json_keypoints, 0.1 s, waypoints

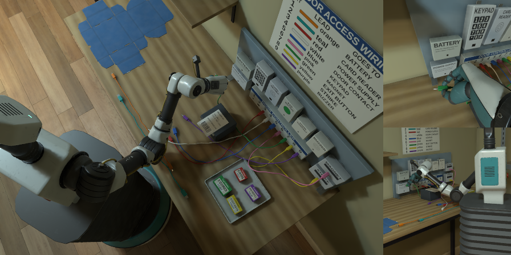R 641 -304 125, 52 25 -82, 43 -90 0, 0, tips 14 36 124, 21 57 126, 6 45 62, -10 43 56, -22 42 51. Base. Camera 44 -552 1216, 30 21 -93, 47 -88 -5
{"arm": {"points": [578.3, -333.7, 222.4, 636.6, -294.8, 124.5, 645.3, -312.8, 124.5], "thumb": [14.2, 36.1, 123.7], "index": [21.3, 56.9, 125.9], "middle": [6.4, 44.9, 62.3], "ring": [-9.9, 42.6, 55.8], "little": [-22.0, 42.1, 50.6]}, "base": [0.0, 0.0, 0.000]}

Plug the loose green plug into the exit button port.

{"arm": {"points": [550.2, -362.8, 222.9, 611.8, -330.9, 124.5, 618.4, -349.8, 124.5], "thumb": [21.0, 58.9, 113.7], "index": [20.5, 32.3, 113.8], "middle": [6.3, 44.9, 62.7], "ring": [-10.1, 42.6, 55.8], "little": [-21.2, 41.2, 51.0]}, "base": [-0.1, -0.1, 0.000]}
